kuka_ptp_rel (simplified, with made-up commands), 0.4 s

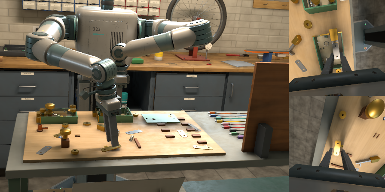R joints 87 15 -93 59 -82 80 122, 754 -63 928, -3 17 -99, -98 -20 -1, 38. L joints 99 15 -108 128 -93 72 22, 408 11 925, 0 -1 -100, -100 -1 0, 25. Torso joints 720. Base. Camera 2021 -291 1481, -93 24 -28, 23 97 7

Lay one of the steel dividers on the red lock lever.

L: PTP_REL {A1 -0.83, A2 -0.21, A3 -0.57, A4 -0.26, A5 -1.10, A6 -0.18, A7 0.22}
L: GRIP(15.0)
